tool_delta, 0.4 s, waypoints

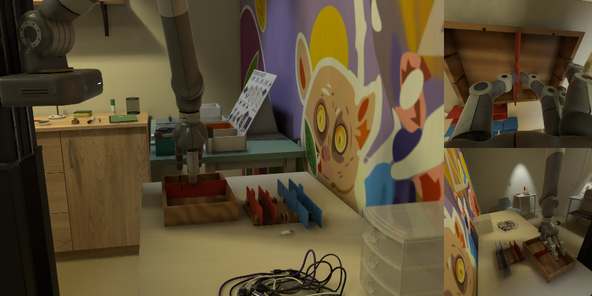R -98 392 1258, -1 99 14, -16 -14 98, 0, tips 0 -12 175, 30 94 176, 0 9 177, -30 100 175. Camera 482, -1 24 97, 100 2 0

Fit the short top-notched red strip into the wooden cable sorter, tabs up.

R500499510500500500500t500524486i500500500m500462475r500500500
